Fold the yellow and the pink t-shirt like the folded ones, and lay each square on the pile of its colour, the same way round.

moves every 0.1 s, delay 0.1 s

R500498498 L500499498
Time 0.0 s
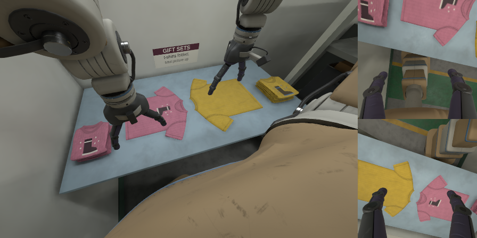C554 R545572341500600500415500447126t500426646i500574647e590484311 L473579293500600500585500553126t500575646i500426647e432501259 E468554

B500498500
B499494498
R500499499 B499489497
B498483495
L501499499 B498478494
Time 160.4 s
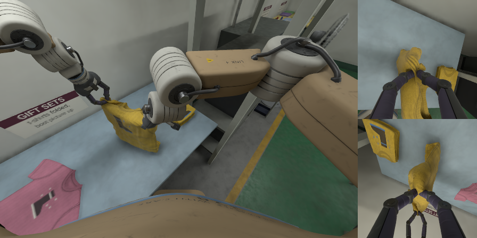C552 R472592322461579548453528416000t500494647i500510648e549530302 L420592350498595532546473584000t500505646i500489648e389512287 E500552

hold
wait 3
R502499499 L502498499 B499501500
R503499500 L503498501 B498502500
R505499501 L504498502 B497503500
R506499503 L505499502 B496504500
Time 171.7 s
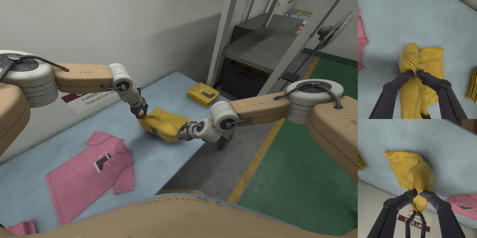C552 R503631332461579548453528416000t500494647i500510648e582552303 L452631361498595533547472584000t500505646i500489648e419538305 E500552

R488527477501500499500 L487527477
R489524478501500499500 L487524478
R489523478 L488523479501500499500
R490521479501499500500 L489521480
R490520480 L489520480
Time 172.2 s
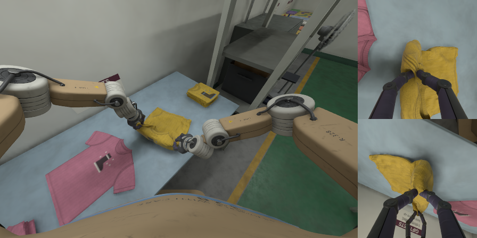C552 R497644322462578549453529417000t500494647i500510648e575563301 L446644351499594534547471583000t500505646i500489648e411545302 E500552

R490518481501500500500 L489518480501500500500
R491516481 L490517480
R491515481501500499500e484510494 L491515481
R492514482 L491513483
R492512482 L491511483
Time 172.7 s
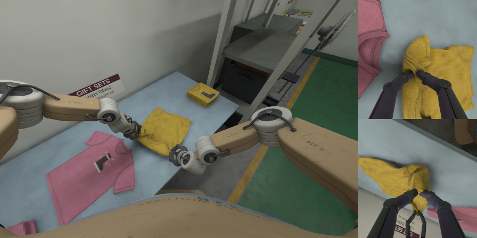C552 R492654313462578550453531417000t500494647i500510648e568571297 L440654341499594535546470583000t500505646i500489648e404551299 E500552

R492511483 L492510483
R492510483 L492510483
R493508484 L492508484e486511490
R494506485 L493506486501500500500
R497503490 L496503491
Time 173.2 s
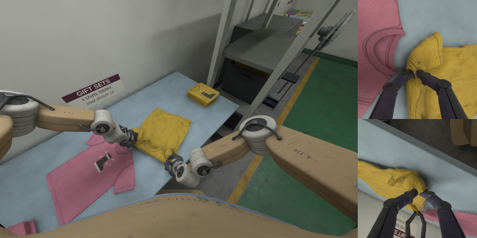C552 R487661303463578550454531417000t500494647i500510648e560577293 L435661332499594535546470583000t500505646i500489648e396556294 E500552

R500500496 L499500496
hold
hold
hold
Rt500528483i500460474 L500498499t500475484i500541473
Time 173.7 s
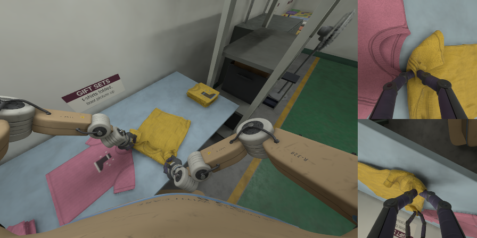C552 R486662302463578550454531417000t500494647i500510648e560578292 L434662331499594535546469583000t500505646i500489648e396557294 E500552

R500498498t500517489i500471483 L500498498t500485490i500530482
R500498497t500496497i500495495 L500498498t500505497i500505494
R500498497t500482499i500514498 L500498498t500519500i500487499
R500498498t500480500i500518500 L500497499t500520501i500483500
R500497499t500484501i500519501 L500497499t500516501i500482501
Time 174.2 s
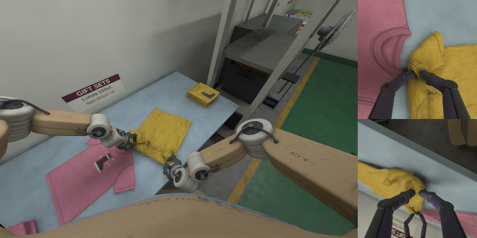C552 R486661301463578550454531417015t500483646i500514646e559578292 L434662330499594535546469583016t500518645i500485646e396557293 E500552

R500497499t500494500i500508500 L500496498t500506500i500492500
R501497499t500499500i500502500 Lt500501500i500498500
R501497499t500501500 L501496499t500499500
R501496499 L501496499
R501496499 L501496499
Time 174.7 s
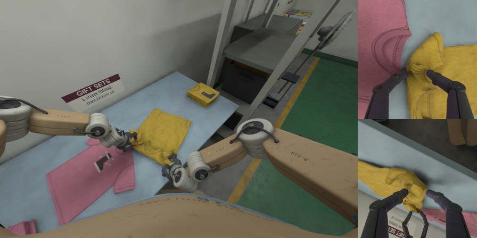C552 R485661301463578550454531417037t500473646i500526646e560578292 L434660330499594535546469583037t500527646i500474646e395556293 E500552

R501496499500500501500 L501496499499500500500
R501495499497500502500 L501494500497501500500
R501493500495500502500 L501492501494501500500
R502490501494500502500 L502489501492500500500
R502487500493500503500 L502486501492500500500
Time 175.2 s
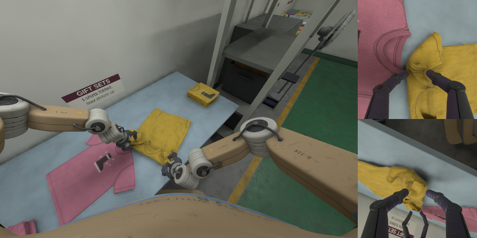C552 R485658301461580546453526416037t500473646i500526646e562577293 L434658330500596530547474584036t500527646i500474646e395554294 E500552

R503484501493500503500 L502483501492501500500
R503482501494500503500 L502482501492501500500
R503480502494500503500 L503479501492500500500
R503478502494500503500 L503477502492500500500
R504476502493500503500e509486508 L503476502491501501500
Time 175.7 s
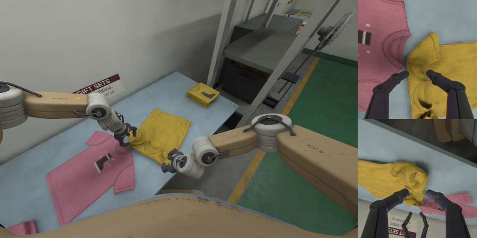C552 R486648302456582536452512413037t500473646i500526646e570574296 L435648331500599514548488587036t500527646i500474646e398546297 E500552

R504475502493500503500e508485508 L504475502491501501500
R504474503494500502500 L504474503492500500500
R503475502494500502500 L504475503493500500500
R502484501 L503484501495501500500
L502493499
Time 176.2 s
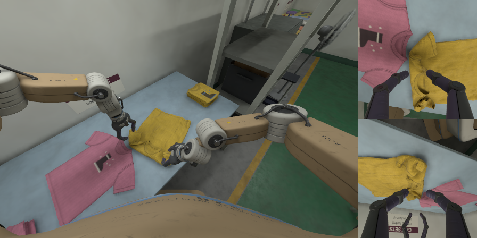C552 R488637304453584527451501413037t500473646i500526646e574568299 L436637333500600501548499588036t500527646i500474646e402540300 E500552

hold
hold
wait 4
R500499499
hold
hold
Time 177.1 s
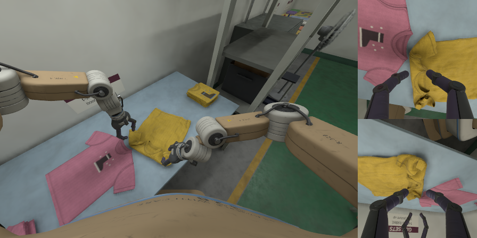C552 R487637304453584527451501413037t500473646i500526646e574567299 L436637332500600500549500587036t500527646i500474646e403539300 E500552

hold
R506500499501498498500 L504500498
R512502500501495496500 L508501497
R515502501501494495500 L511502496
R516502502501494494500 L512503495
R517502502501494494500 L513504495
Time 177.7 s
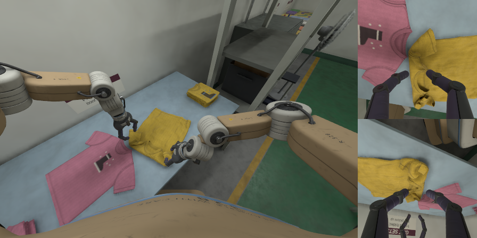C552 R491638304455586525457504410037t500473646i500526646e575566300 L439638332500600500549500587036t500527646i500474646e404540301 E500552

R518502502500494494500 L514505495
R518501502500494494500 L517506495
R519501502499494494500 L520506494499499499500
R519501502499494494500 L525508493499500498500
R520500502499494493500 L528509492499500497500
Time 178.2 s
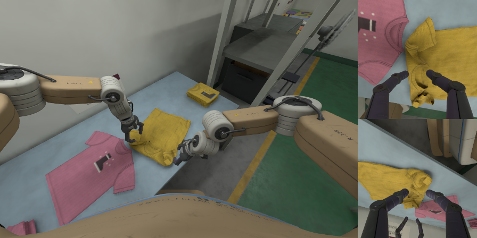C552 R500639306462590521468508406037t500473646i500526646e579562301 L446641330501600499549500587036t500527646i500474646e410543302 E500552

R520500502499495493500 L530509492
R521500502499495493500 L531510491499500498500
R522499502499494493500 L531511491499500498500
R522498502499494493500 L530512492499500498500
R522498502499495493500 L526512493499500498500
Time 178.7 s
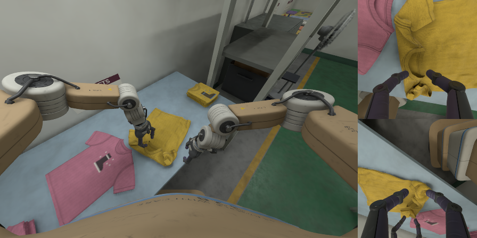C552 R512640307473595515480510402037t500473646i500526646e583557302 L464648326505600497549500587036t500527646i500474646e422550304 E500552

R522498501498495493500 L522511494499500497500
R523497501498496493500 L516511495
R524496501498496493500e507486502 L510511496500500498500
R524495501497496493500e507486502 L505512497
R523494501497496494500 L500511499500500499500
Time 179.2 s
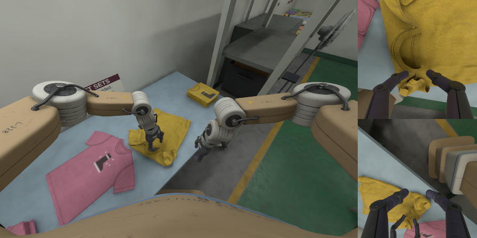C552 R524639308482598511489509401037t500473646i500526646e586552303 L473654323508600495549500587036t500527646i500474646e428555304 E500552

R523494500497496494500 L499511498
R523494499497496493500 L499511499
R524493500497497493500e504485501 L500512499
R523492499497497494500e504482501 L500513499
R520490496497497494500e503482501 L499512499
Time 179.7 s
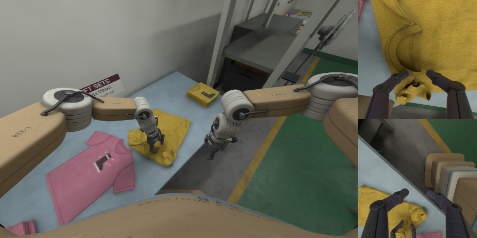C552 R537637309493600504496504400037t500473646i500526646e590546303 L473661323509599495549500587036t500527646i500474646e430559302 E500552

R516490493497498495500e500486501 L500511498
R510493494e499489501 L500506499
R503497497499500499500e497496501 L499501499
hold
R499498499
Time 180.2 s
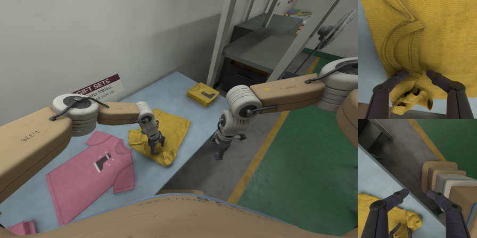C552 R544634307500600500500500400037t500473646i500526646e591540303 L473666324509599495549500587036t500527646i500474646e432562301 E500552

hold
hold
R499499499 L499499498
R498498499
hold
hold
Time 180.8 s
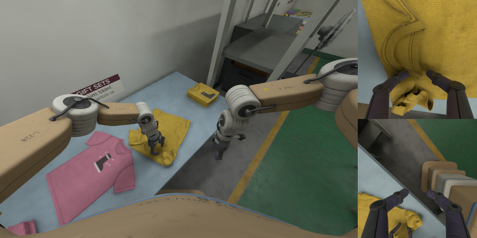C552 R543634307500600500500500400037t500473646i500526646e590540303 L473666323509599495549500587036t500527646i500474646e432563301 E500552

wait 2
Lt500496500i500505500
hold
Lt500496500i500505500
Lt500496500i500505500
Lt500496500i500505500
Lt500496500i500505500
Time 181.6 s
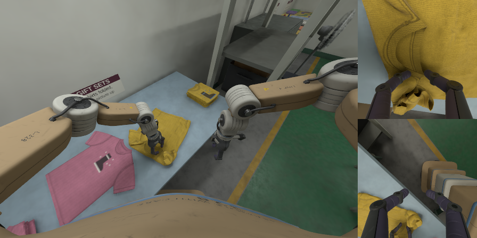C552 R543634307500600500500500400037t500473646i500526646e591540303 L473666323509599495549500587024t500521646i500480647e432563301 E500552

Lt500496500i500505500
Lt500496500i500505500
Lt500496500i500505500
Lt500496500i500505500
Lt500496500i500505500
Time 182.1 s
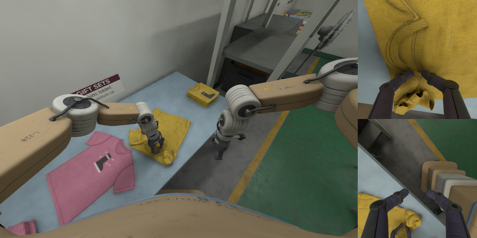C552 R543634307500600500500500400037t500473646i500526646e591540303 L473666323509599495549500587013t500515646i500486647e432563301 E500552

Lt500496500i500505500
Lt500496500i500506500
Lt500496500i500506499
Lt500495500i500506499
Lt500495500i500506500
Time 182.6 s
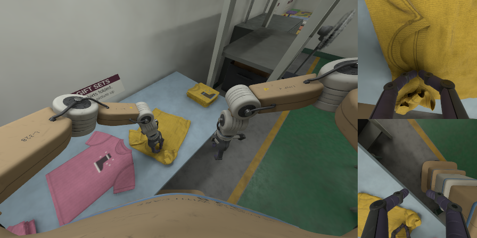C552 R543634307500600500500500400037t500473646i500526646e591540303 L473666323509599495549500587000t500509646i500494647e432563301 E500552

Lt500495500
Lt500494499i500506499
Lt500497499i500505498
R500499499 Lt500488494i500519490
Lt500479488i500532480
Lt500473483i500539472
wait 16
R500498499 L499493499t500479487i500535476
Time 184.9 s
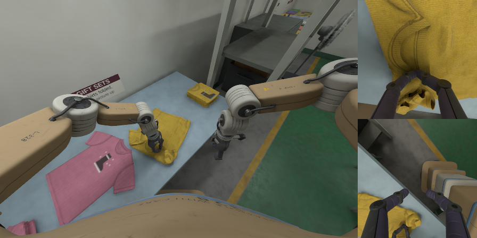C552 R543634307500600500500500400037t500473646i500526646e591540303 L473666323509599495549500587000t500505646i500495648e432563301 E500552

R499496500 L500487500t500495494i500515489
R499495501 L500483501t500514500i500489498
R499495501 L499482501t500519500i500479499
R499495501 L498483500
R498494501 L498482500t500509501i500487501
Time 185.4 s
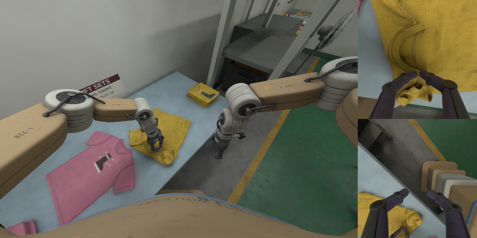C552 R543632308499600500500500400037t500473646i500526646e590539303 L472660324509599495549500587020t500520646i500483646e429558303 E500552

R498494501 L498481499500504501500
R498494501e496492502 L496480499501509501500
R498494502e495489501 L495480499501511501500e499491503
R498494502e495490501 L493480498501510502500e497482503
R498494502 L492480496501510502500e497478504
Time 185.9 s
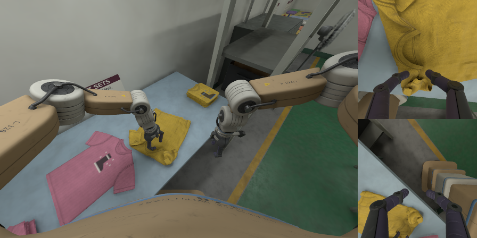C552 R542631309500600500500500400037t500473646i500526646e589536303 L471652325507600496557499582033t500526646i500475646e426553304 E500552

R499494501 L490479496502510502500
R499493501 L488479496501510501500
R499493501 L487478495501511501500
R498494501 L486478494501510502500
R498495501 L485477494501510502500
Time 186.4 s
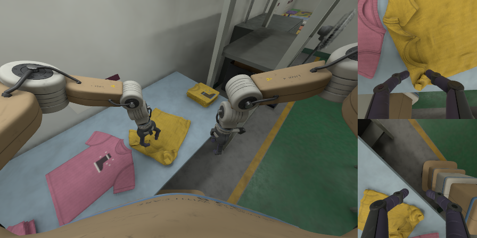C552 R542627311499600500500500400037t500473646i500526646e589533303 L466640323504600498572499570034t500526646i500475646e421542305 E500552

R499495501 L483477494501510501500
R499495501 L482476493501511502500
R499495501 L482476493501511502500
R499496501 L482477493501510502500
L488485495
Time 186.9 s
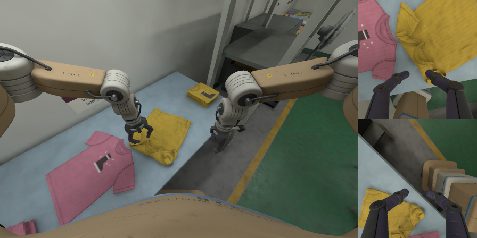C552 R541625312500600500500500400037t500473646i500526646e588531303 L457628320501600500584499554034t500526646i500475646e413532303 E500552

hold
hold
L501499499500500500500
hold
R500498498
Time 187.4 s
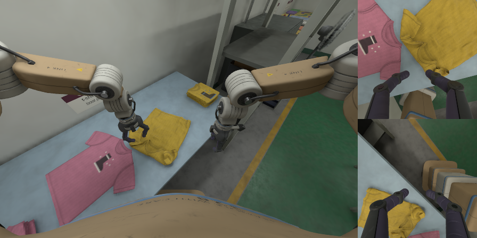C552 R541625312500600500500500400037t500473646i500526646e588531303 L454625319500600500587500550034t500526646i500475646e410529302 E500552

R500500498e500506500 L500501499
R500507499e502519501 L500507499e498517500
R500517499e503533500 L500516499e497531500
R500523499e503540500 L500522499e497538500
R501526498e502542500 L500526499e497540501
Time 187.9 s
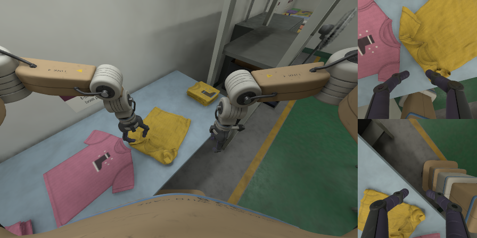C552 R541625312499600500500500400037t500473646i500526646e589533304 L454625320500600500587500550034t500526646i500475646e409531302 E500552

R501524499e501539500 L500525498e499537500
R500519499e500531500 L500519498e499530500
R500514499e500526500 L501514498e499527500
R500507498e500517501 L500507499e499521500
L500501499e500511500
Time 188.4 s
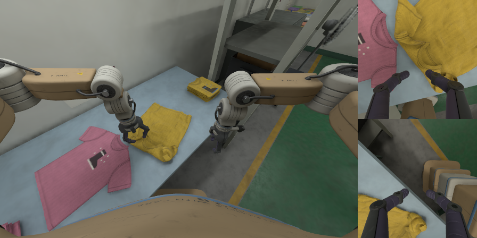C552 R541625312500600500500500400037t500473646i500526646e590542303 L454625319500600500587500550034t500526646i500475646e407539302 E500552

Le501503500
hold
hold
hold
B501498504
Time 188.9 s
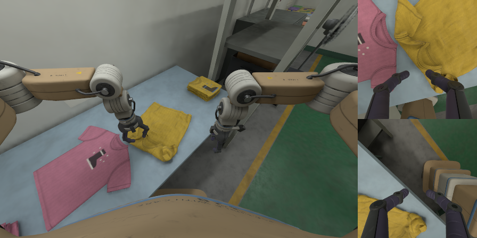C552 R541625312500600500500500400037t500473646i500526646e590542303 L454625319500600500587500550034t500526646i500475646e407540302 E500552

B502494514
B504488527
B507482539
B510477550
B512473559
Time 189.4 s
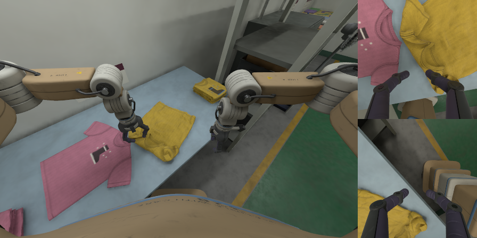C552 R541625312500600500500500400037t500473646i500526646e591542301 L454625319500600500587500550034t500526646i500475646e408540303 E500552

B513469567
B514466573
B515465577
B515465578
B515466576
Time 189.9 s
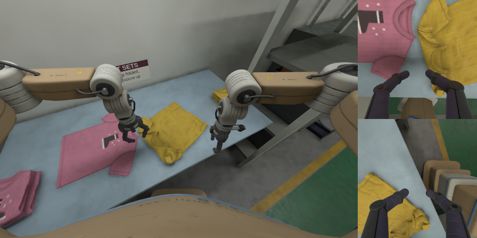C552 R541625312500600500500500400037t500473646i500526646e590542300 L454625319500600500587500550034t500526646i500475646e407540304 E500552

B514468572
B513469568
B511473559
B509477550
B507482539
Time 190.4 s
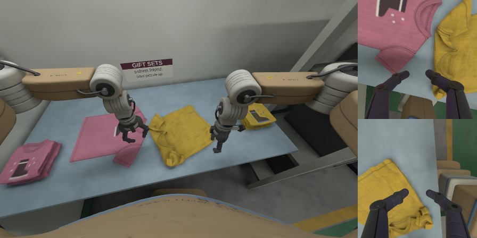C552 R541625312500600500500500400037t500473646i500526646e590542301 L453625319500600500587500550034t500526646i500475646e407540303 E500552

B505488526
B503494512
B501494505
B501485505
B502472510
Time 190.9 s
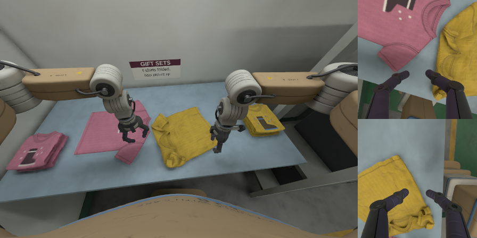C552 R541625311500600500500500400037t500473646i500526646e591542303 L454625319500600500587500550034t500526646i500475646e407540302 E500552

B503459515
B504449518
B505441521
B506438522
B506438522
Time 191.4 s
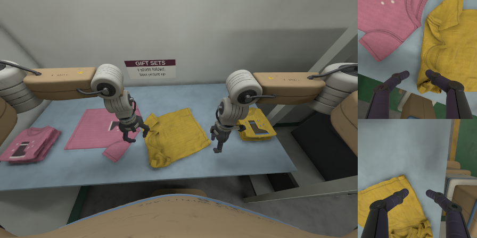C552 R541625312500600500500500400037t500473646i500526646e591542303 L454625319500600500587500550034t500526646i500475646e407540302 E500552

B505443520
B504448519
B503459515
B502471510
B501484505
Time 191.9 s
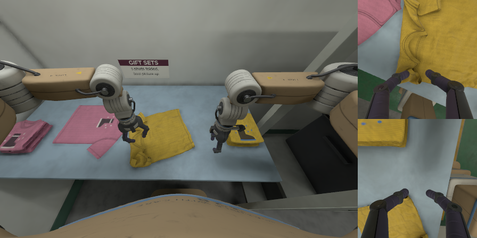C552 R540625312499600500500500400037t500473646i500526646e588542303 L453625319500600500587500550034t500526646i500475646e404540302 E500552

hold
hold
hold
hold
hold
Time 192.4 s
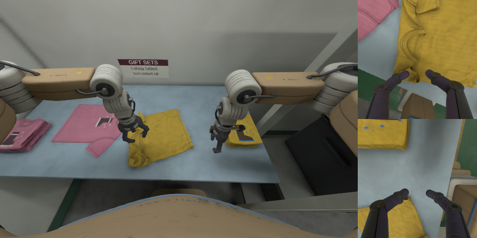C552 R541625312500600500500500400037t500473646i500526646e591542303 L454625319500600500587500550034t500526646i500475646e408540302 E500552

hold
hold
R497499499 L499499500t500501500i500499501
R486503503500497502500e488496503 L498502509500502503500t500505500i500495501e512495505
R474508508499494503500e478492505 L497505519500503506500i500495500e523491508
